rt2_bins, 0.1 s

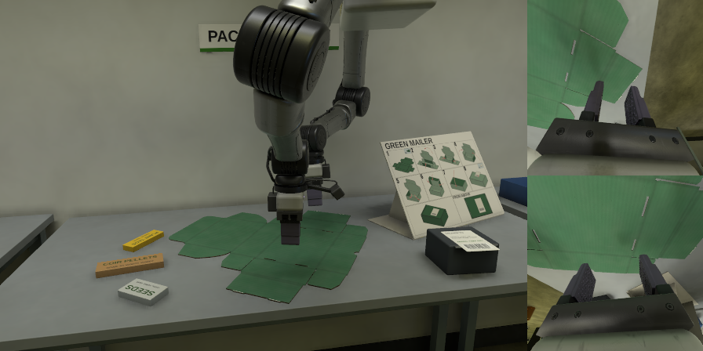R 151 -76 925, -9 0 -100, 2 -100 0, 70. L 193 206 924, 0 0 -100, -4 100 0, 36. Base. Camera 114 973 1245, 17 -96 -24, -99 -17 -3

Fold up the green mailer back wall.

0 128 128 128 128 128 128 65 128 128 128 128 128 128 158 145 134 117
